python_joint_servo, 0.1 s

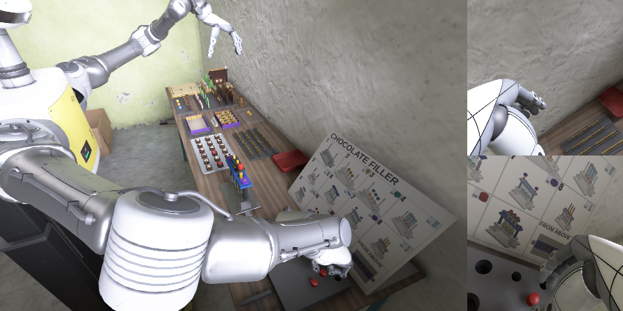R joints 78 72 -106 77 -112 30 -118, 689 -473 65, 0 0 -100, 95 -31 0, 29, tips 15 28 135, 26 73 136, 6 73 135, -11 43 71. L joints 80 65 -42 113 73 -97 60, 656 249 473, 0 0 -100, -100 0 0, 104, tips 9 10 133, 25 -112 135, 6 -113 135, -11 -113 131. Torso joints 744. Base. Camera 371 -698 697, 24 76 -60, 94 -33 -4
right.servo_j([1.355, 1.260, -1.856, 1.340, -1.949, 0.525, -2.068])
right.gripper.move(0.029)
right.move_thumb(0.015, 0.028, 0.135)
right.move_index(0.026, 0.073, 0.136)
right.move_middle(0.006, 0.073, 0.135)
right.move_ring(-0.011, 0.043, 0.071)
left.servo_j([1.388, 1.141, -0.737, 1.964, 1.277, -1.693, 1.039])
left.gripper.move(0.104)
left.move_thumb(0.009, 0.010, 0.133)
left.move_index(0.025, -0.112, 0.135)
left.move_middle(0.006, -0.113, 0.135)
left.move_ring(-0.011, -0.113, 0.131)
torso.move(0.744)
base.move(0.000, 0.000, 0.000)

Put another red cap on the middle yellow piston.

right.servo_j([1.350, 1.255, -1.856, 1.337, -1.955, 0.523, -2.061])
right.move_thumb(0.015, 0.028, 0.134)
right.move_index(0.025, 0.073, 0.136)
